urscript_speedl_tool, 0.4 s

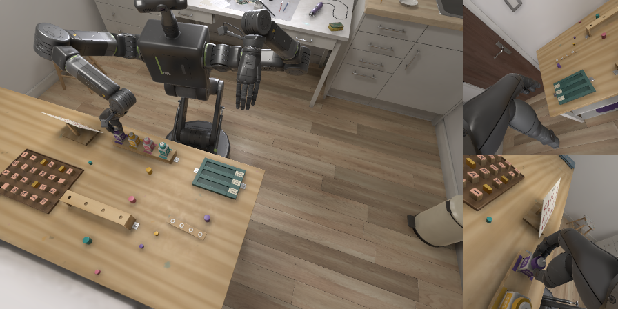R -486 806 646, 0 100 -1, -94 0 33, 18, tips 11 30 124, 25 61 125, 7 65 126, -10 43 56, -22 42 51. L 51 566 624, 0 100 0, 17 0 99, 96, tips 15 12 123, 21 -106 124, 4 -106 125, -13 -107 122, -28 -104 102. Base. Camera 901, 2 84 55, 100 -2 0

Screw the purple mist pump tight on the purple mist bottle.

speedl(in_tool([0.001, 0.000, -0.037, 0.00, 0.00, 0.00]), a=5) # right
rq_move(190) # right
set_thumb([-0.010, -0.025, 0.004]) # right
set_index([0.003, 0.017, 0.002]) # right
set_middle([0.001, 0.021, 0.005]) # right
set_ring([0.000, 0.000, 0.000]) # right
set_little([0.000, 0.000, 0.000]) # right
speedl(in_tool([0.000, 0.001, 0.000, 0.00, 0.00, 0.00]), a=5) # left
rq_move(0) # left
set_thumb([0.000, 0.000, 0.000]) # left
set_index([0.000, 0.000, 0.000]) # left
set_middle([0.000, 0.000, 0.000]) # left
set_ring([0.000, 0.000, 0.000]) # left
set_little([0.000, 0.000, 0.000]) # left
set_base([0.000, 0.000, 0.000])
